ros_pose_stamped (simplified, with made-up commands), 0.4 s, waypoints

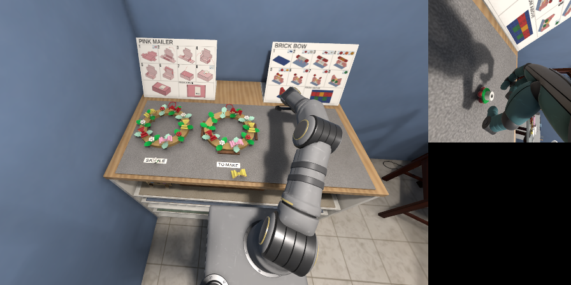R 593 -251 888, -36 -35 -87, 70 -72 0, 22, tips 14 15 90, 13 64 92, 6 37 62. Base. Camera 13 163 1504, 58 3 -81, 6 -100 0
pose: {position: {x: 0.5927, y: -0.2510, z: 0.8880}, orientation: {x: 0.896, y: 0.362, z: -0.239, w: 0.098}}
gripper: {position: 0.0222}
thumb: {thumb_x: 0.0135, thumb_y: 0.0154, thumb_z: 0.0904}
index: {index_x: 0.0134, index_y: 0.0636, index_z: 0.0917}
middle: {middle_x: 0.0056, middle_y: 0.0367, middle_z: 0.0623}
base: {forward: 0.0000, left: 0.0000, turn_left: 0.000}

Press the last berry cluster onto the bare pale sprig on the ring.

pose: {position: {x: 0.5925, y: -0.2511, z: 0.8625}, orientation: {x: 0.883, y: 0.392, z: -0.235, w: 0.106}}
gripper: {position: 0.0225}
thumb: {thumb_x: 0.0133, thumb_y: 0.0150, thumb_z: 0.0910}
index: {index_x: 0.0132, index_y: 0.0632, index_z: 0.0915}
middle: {middle_x: 0.0056, middle_y: 0.0367, middle_z: 0.0624}
base: {forward: 0.0000, left: -0.0002, turn_left: 0.000}
